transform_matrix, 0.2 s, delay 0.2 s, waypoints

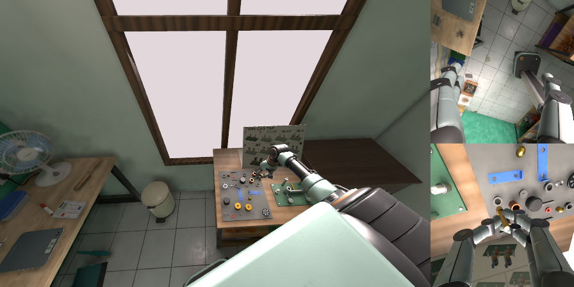R 419 -483 103, 8 12 -99, 54 83 15, 0, tips 0 -8 144, 12 8 147, -12 2 144. L 390 453 521, 1 -1 -100, 0 -100 1, 126, tips 0 75 145, 12 -74 147, -12 -74 147. Base. Head -26 46. Camera 126 -34 862, 63 -30 -72, -43 -90 0
right matrix: -0.838 0.539 0.084 0.419 0.545 0.830 0.121 -0.483 -0.005 0.147 -0.989 0.103; gripper: 0.000; thumb: 0.000 -0.008 0.144; index: 0.012 0.008 0.147; middle: -0.012 0.002 0.144
left matrix: 1.000 0.000 0.013 0.390 0.000 -1.000 -0.008 0.453 0.013 0.008 -1.000 0.521; gripper: 0.126; thumb: 0.000 0.075 0.145; index: 0.012 -0.074 0.147; middle: -0.012 -0.074 0.147
base: 0.000 0.000 0.000
head: -0.449 0.801

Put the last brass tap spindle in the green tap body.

right matrix: -0.842 0.534 0.079 0.359 0.540 0.832 0.131 -0.546 0.004 0.153 -0.988 0.119; thumb: 0.000 -0.002 0.141; index: 0.012 0.000 0.143; middle: -0.012 0.000 0.143
left matrix: 1.000 0.000 0.015 0.389 0.001 -1.000 -0.005 0.452 0.015 0.005 -1.000 0.521
